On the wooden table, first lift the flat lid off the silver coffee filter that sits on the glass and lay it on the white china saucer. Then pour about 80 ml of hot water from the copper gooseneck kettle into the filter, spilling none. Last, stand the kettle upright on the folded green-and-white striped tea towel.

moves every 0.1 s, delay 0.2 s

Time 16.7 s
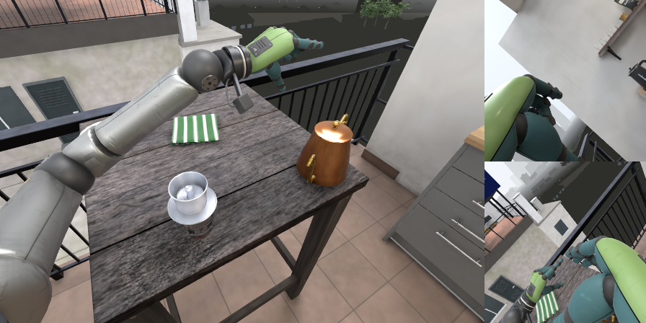C543 R556500309418530548552504586096t515488623i521606624m504606625r487607622l472604602e626558254 L532548374567557548438578494070t515511624i515396624m506456574r490460566l479461560e413580322

L554518501487519522500
L553519503487514525500
L546518506488508525500
L539516509490503524500
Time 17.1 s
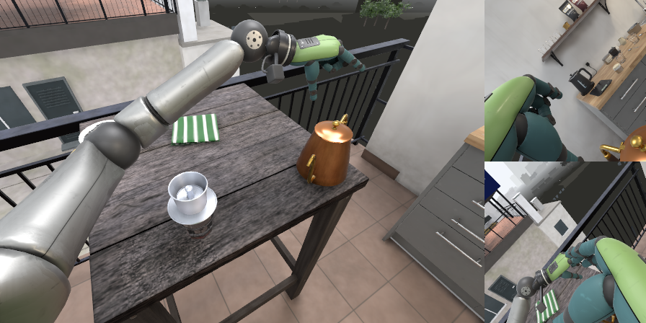C543 R556500309418530548552504586096t515488623i521606624m504606625r487607622l472604602e626558254 L554556373557580516418558501070t515511624i515396624m506456574r490460566l479461560e436569331

L532514510493500521500
L524510509495498517500
L514506507498497511500
L506503504500498505500
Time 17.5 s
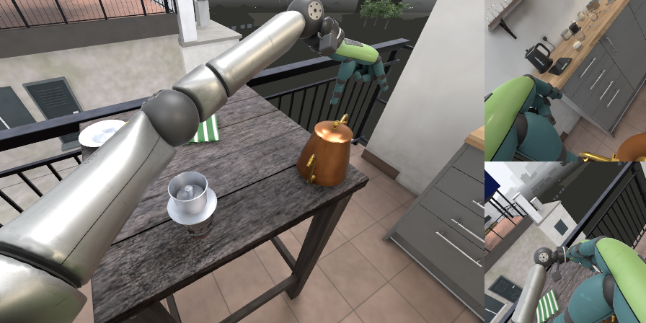C543 R556500309418530548552504586096t515488623i521606624m504606625r487607622l472604602e626558254 L569563375528596501404528500070t515511624i515396624m506456574r490460566l479461560e468552329

L501501502500499502500
hold
hold
Lt501499500i500499500
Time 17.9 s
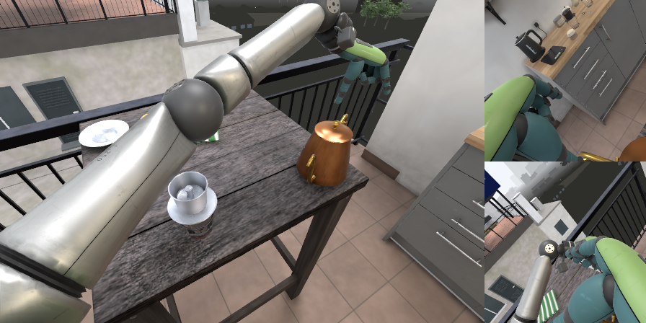C543 R556500309418530548552504586096t515488623i521606624m504606625r487607622l472604602e626558254 L572564376521598500402521498070t515511624i515396624m506456574r490460566l479461560e479546325

Lt523485502i502491496m500500510r500501503
Lt551456493i505481491m498483538r499499521l501502507
Lt557428474i509466478m497435549r495468550l495487534
Lt529414456i509469478m498402522r493415541l485449542
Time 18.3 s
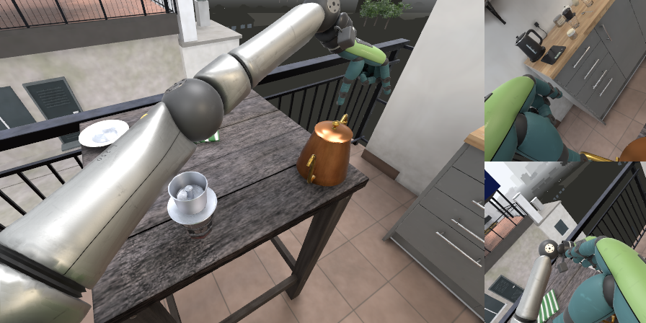C543 R556500309418530548552504586096t515488623i521606624m504606625r487607622l472604602e626558254 L572564376521598500402521498063t530502625i516393623m506457581r490460568l479461560e479546325

Lt490426456m500410487r493399506l479423520
Li503492492l483434493
Lt486485491i501497497m501489491r500482489l494470487
Lt497501503i496512511m500514510r501503502l501491493
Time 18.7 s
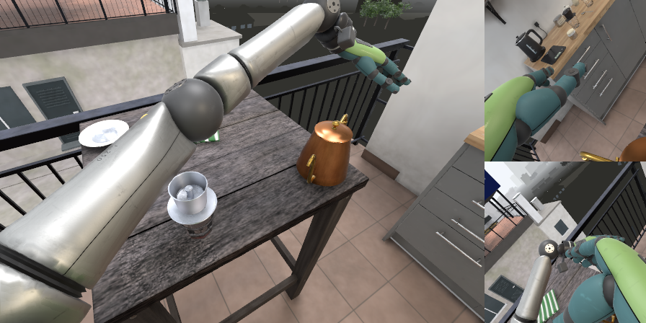C543 R556500309418530548552504586096t515488623i521606624m504606625r487607622l472604602e626558254 L572564376521598500402521498034t569406579i526360601m504355610r483369610l461400602e479546325

Lt497517511i491544525m500557521r502535518l503507505
Lt487530513i491575525m501593495r505579504l509546512
Lt474541506i496574511m502585461r506588470l516574489
Lt470540495i500546500m502546455r505559450l514562465
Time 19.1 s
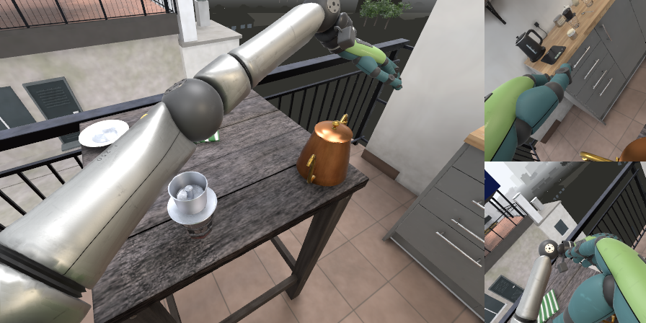C543 R556500309418530548552504586096t515488623i521606624m504606625r487607622l472604602e626558254 L572564376521598500402521498005t556408584i519388621m504389625r484383616l461389595e479546325

Lt478526492i501518497m501512474r502519462l514528461
Lt488515497i500503499m501503492r501503485l505505481
Lt493505498i500504499m500501494r500501494l501501494
L500503500t497502498i500504499m500500495r500500496l500500495
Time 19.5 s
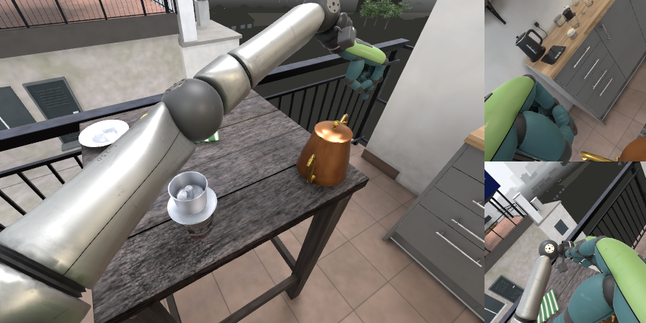C543 R556500309418530548552504586096t515488623i521606624m504606625r487607622l472604602e626558254 L572564376521598500402521498000t526452583i517447626m506456580r490460571l477461566e479546325

L500509500
L500517501
L501526501i500501500
L501534502
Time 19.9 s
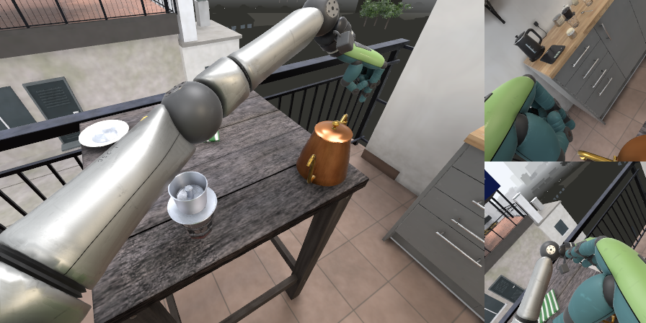C543 R556500309418530548552504586096t515488623i521606624m504606625r487607622l472604602e626558254 L572567376520598500402520498000t522455581i517451625m506457574r490460567l477461560e478547325

L499535503
L494529506e491515503
L485516511
L478505516
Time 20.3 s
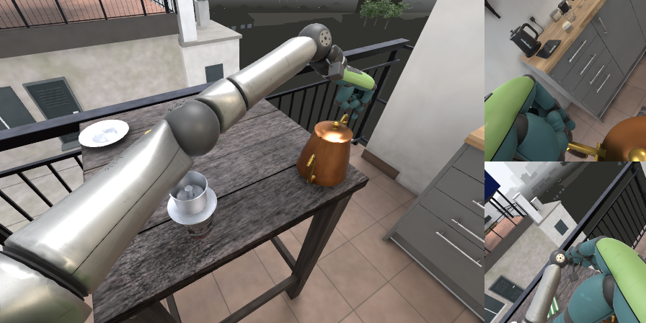C543 R556500309418530548552504586096t515488623i521606624m504606625r487607622l472604602e626558254 L571581378520598500402520498000t522455581i517452625m506457574r490460567l477461560e477555326

L475500516
L473500514
L471500512
L470500510
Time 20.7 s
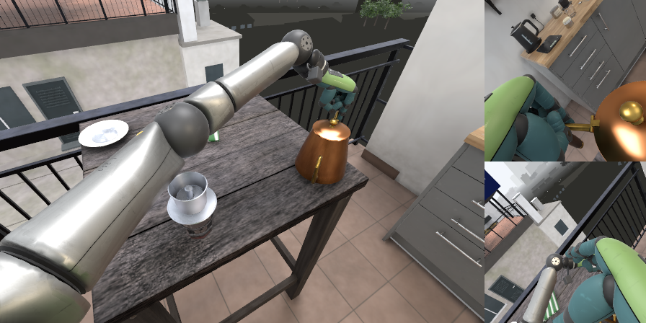C543 R556500309418530548552504586096t515488623i521606624m504606625r487607622l472604602e625558254 L563583384521598500402521498000t522455581i517449625m506457574r490460567l478461560e472557328

L470500508
L470500505e472504505
L470500502i501504499e468504505
L470499499
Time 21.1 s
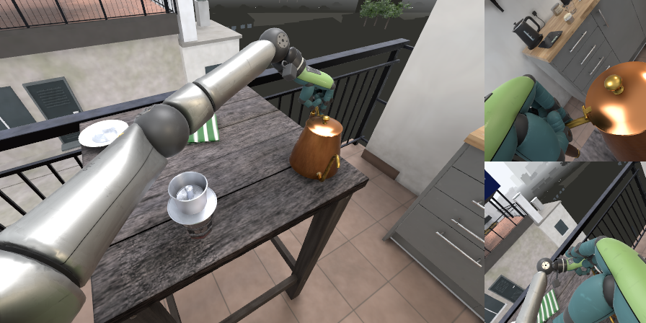C543 R556500309418530548552504586096t515488623i521606624m504606625r487607622l472604602e626558254 L550583388521598501402521498000t522455581i517449626m506457574r490460567l478461560e462560330

L471499496i501505498
L471500494i501507498
L470500491
L472500488i501506498
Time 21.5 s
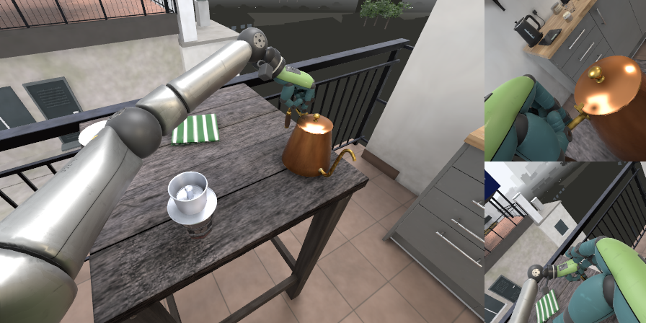C543 R556500309418530548552504586096t515488623i521606624m504606625r487607622l472604602e625558254 L537583387521598501402521498000t522455581i517451625m506457574r490460567l478461560e448562332

L474500486
L475500484i500503499
L475500482
L477500480e468503493
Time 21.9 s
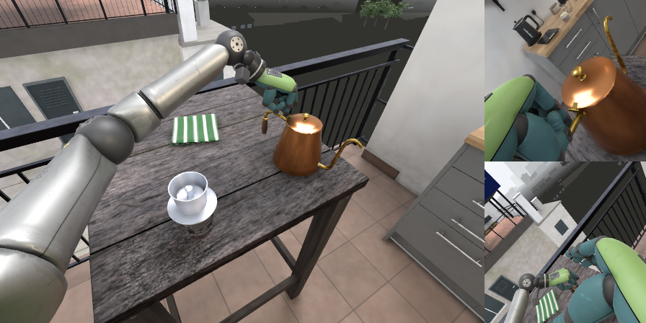C543 R556500309418530548552504586096t515488623i521606624m504606625r487607622l472604602e626558254 L525583382521598501402521498000t522456581i518454624m506457574r490460567l478461560e434566331

L480500478i500502499
L482500476
L484500474
L485500473
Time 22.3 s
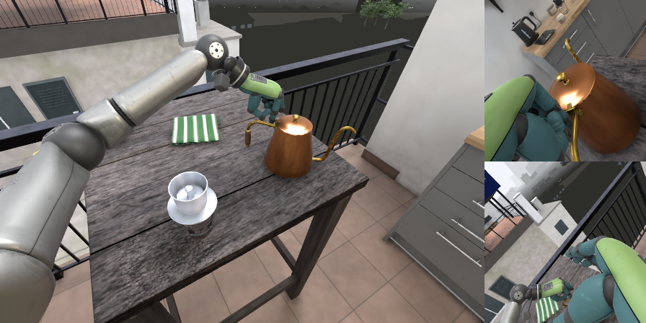C543 R556500309418530548552504586096t515488623i521606624m504606625r487607622l472604602e626558254 L516583373520598501402520498000t522456580i518454624m506457574r490460567l478461560e421567328

L488500472
L491495477
L496481490i499497501
L500467501e504483505
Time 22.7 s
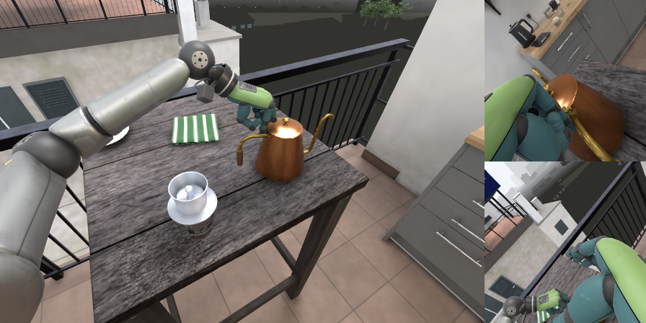C543 R556500309418530548552504586096t515488623i521606624m504606625r487607622l472604602e626558254 L510583362520598501402520498000t521456580i518456623m506457574r490460567l478461560e410569324

L501461504i500499500
L500463503i500499501
L500471502
L500482501
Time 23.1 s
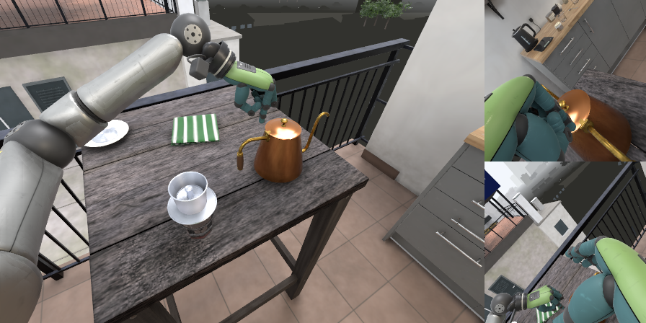C543 R556500309418530548552504586096t515488623i521606624m504606625r487607622l472604602e626558254 L509569361521598501402521498000t521456580i518455624m506457574r490460567l478461560e410564325

L500492500i499498501
L500497500i500499500
hold
hold
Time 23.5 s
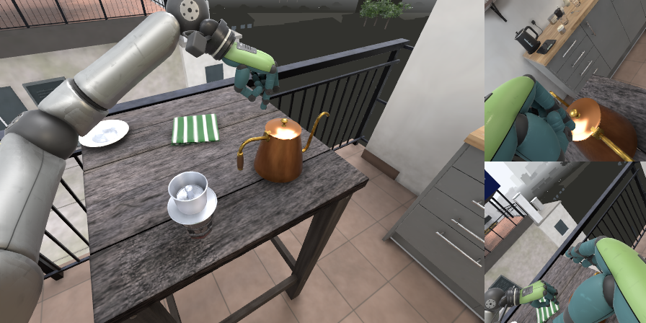C543 R556500309418530548552504586096t515488623i521606624m504606625r487607622l472604602e626558254 L509563362520598500402520498000t522456580i517452624m506457574r490460567l478461560e412560326

L498504494500499500500i500502500
L495508487500498500500
L490513478500496500500
L488518472500495500500i500499501
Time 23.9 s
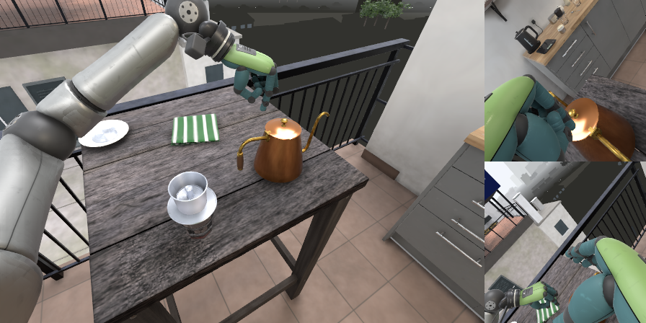C543 R556500309418530548552504586096t515488623i521606624m504606625r487607622l472604602e625558254 L509564360520598501402520497000t522456580i517453624m506457574r490460567l478461560e411560326

L489525474500495499500e472508484
L492531481500496500500
L495534491
L496532501
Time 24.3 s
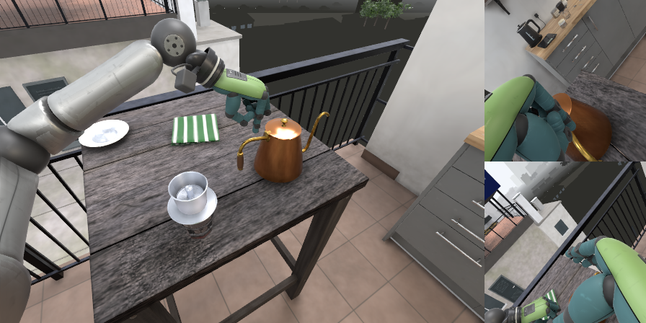C543 R556500309418530548552504586096t515488623i521606624m504606625r487607622l472604602e626558254 L504573350521598503403521490000t522456580i518453624m506457574r490460567l478461560e401563320

L493521510
L489508517
L486501519
L484500520
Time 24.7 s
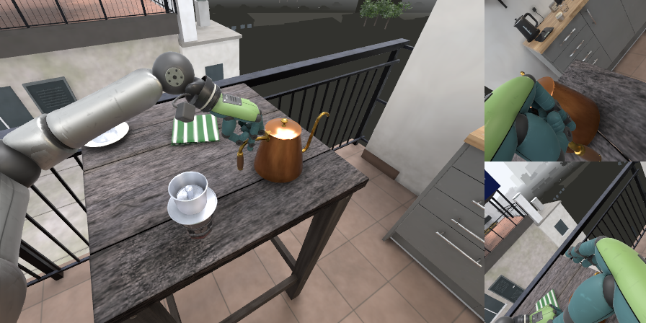C543 R556500309418530548552504586096t515488623i521606624m504606625r487607622l472604602e626558254 L502584351520598502403521489000t522456580i518453624m506457574r490460567l478461560e396568316

L485500521
L488498519i499498501
L492488510
L496475502
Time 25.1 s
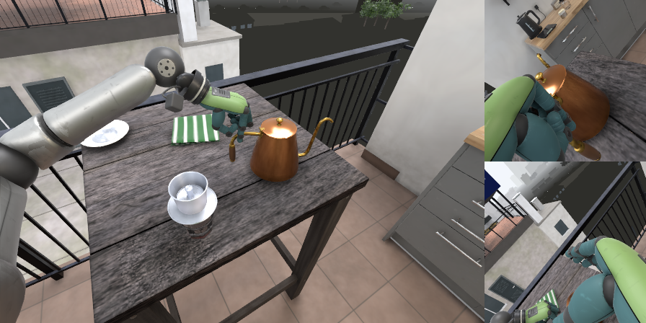C543 R556500309418530548552504586096t515488623i521606624m504606625r487607622l472604602e626558254 L496584359520598502403520489000t522456580i518453624m506457574r490460567l478461560e395568316

L499465498500500500500e503484505
L500462499
L500469499i500501500
L501479499
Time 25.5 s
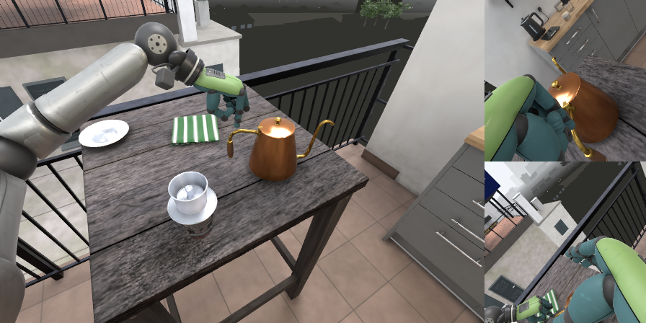C543 R556500309418530548552504586096t515488623i521606624m504606625r487607622l472604602e626558254 L494572361521598503403521489000t522456580i517451625m506457574r490460567l478461560e396565317

L501489500
hold
hold
hold
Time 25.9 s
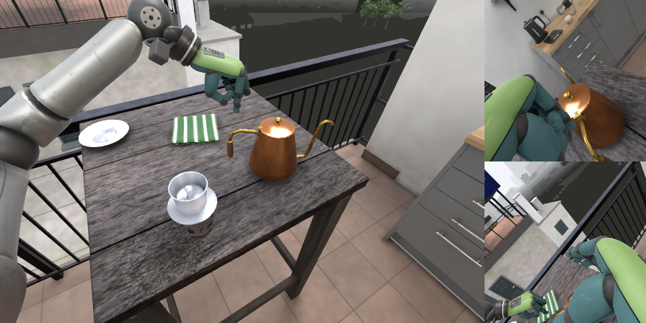C543 R556500309418530548552504586096t515488623i521606624m504606625r487607622l472604602e626558254 L494564360520598502403521489000t522456580i517453624m506457574r490460567l478461560e398561319

Lt501498501i500498501m500500501
Lt512488506i497470505m500501515r500501506l500500501
Lt525473508i500438498m498471545r499493531l500501513
Lt530461502i506419478m497418543r495453552l493479540
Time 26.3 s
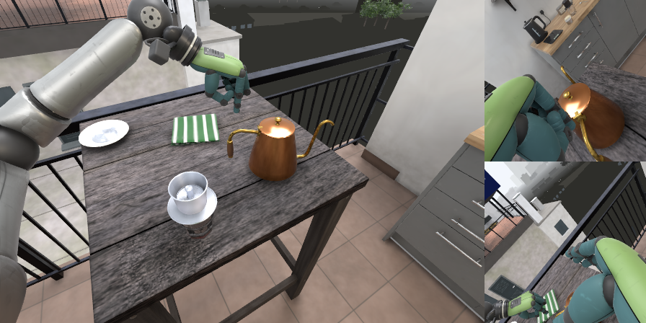C543 R556500309418530548552504586096t515488623i521606624m504606625r487607622l472604602e626558254 L494564360520598502403521489000t522454581i517451625m506457575r490460567l478461560e398561319

Lt524458491i510435470m499399513r493401527l484435537
Lt511465482i509467477m501425485r494410502l482423513
Lt499479485r497449482l488440486
Lt495491492i502502501m500493494
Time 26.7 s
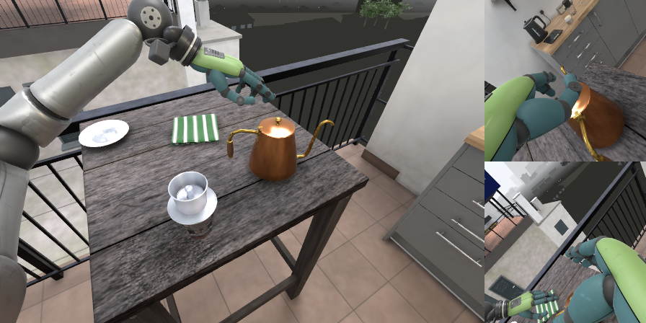C543 R556500309418530548552504586096t515488623i521606624m504606625r487607622l472604602e626558254 L494564360520598502403521489030t559410584i523364605m504368619r484388619l466420606e398561319

Lt498499500i500517510m500509505r501501500l499493494
Lt505503502i498540512m500532513r502520509l502507505
Lt507506504i497548503m500551507r503542509l506528511
Lt507507505i498538494m500548496r503549499l508542505
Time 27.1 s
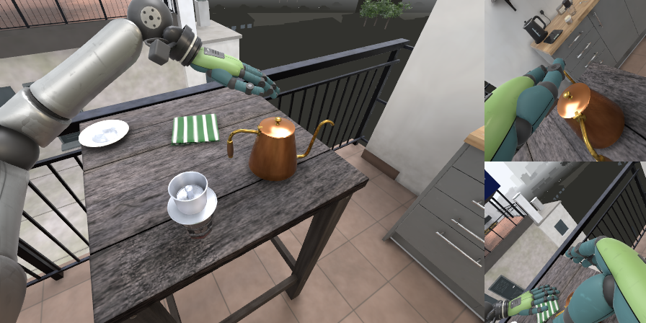C543 R556500309418530548552504586096t515488623i521606624m504606625r487607622l472604602e626558254 L494564360520598502403521489016t556397574i526372609m504359612r483364606l459380588e398561319

Lt505505503i499518494m500528493r502537492l506538496
Lt503503502i500507496l503522493
Lt501501501m500504498
Ll501503498
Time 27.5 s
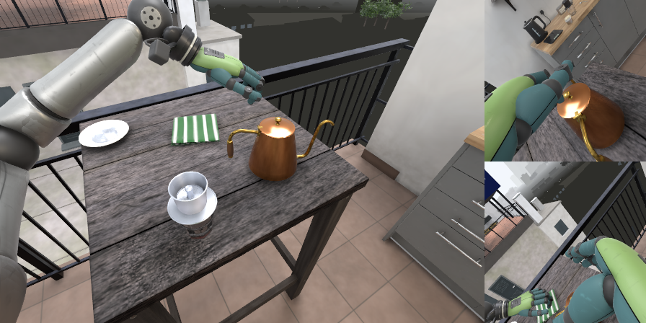C543 R556500309418530548552504586096t515488623i521606624m504606625r487607622l472604602e626558254 L494564360520598502403521489000t564403579i523418607m504413613r487419607l467426594e398561319

L500500500498498499500
L499501499495496498500
L497501500490492495500
L495501504484488492500
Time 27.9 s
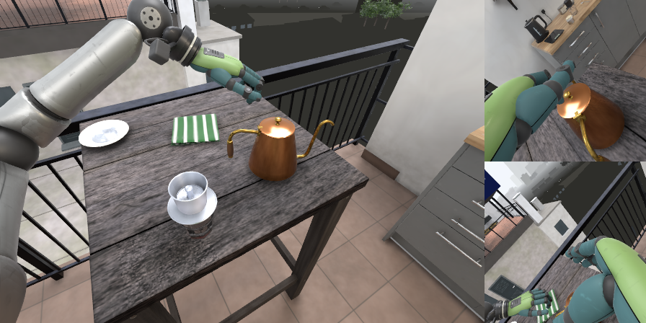C543 R556500309418530548552504586096t515488623i521606624m504606625r487607622l472604602e626558254 L494564360521598501403521487000t564404579i523419605m504415611r487421606l468431591e398561319

L490501509479486489500
L486501515477487487500
L482501520476488485500
L481503523475489484500
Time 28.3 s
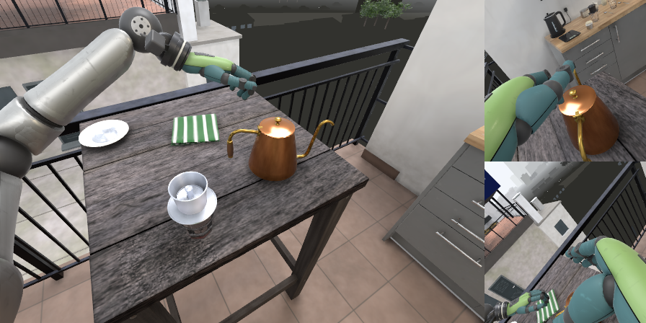C543 R556500309418530548552504586096t515488623i521606624m504606625r487607622l472604602e626558254 L491565362535592481411527464000t564404579i523419605m504415611r487421606l468431591e395563316

L482505524475490485500e497511495
L484507524475491485500e499511497
L488511520475491485500
L493516516475491485500
